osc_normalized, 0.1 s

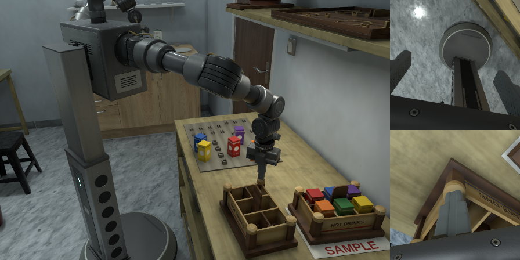R 254 -679 124, 0 -1 -100, 27 -96 1, 0. L 337 193 415, 0 0 -100, 0 -100 0, 110. Base. Camera -519 -1152 770, 61 65 -46, 72 -69 -2

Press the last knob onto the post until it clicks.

[0.009, 0.006, 0.083, 0.000, 0.000, 0.000, 1.00, 0.000, 0.000, 0.000, 0.000, 0.000, 0.000, -1.00, 0.000, 0.000, 0.000]
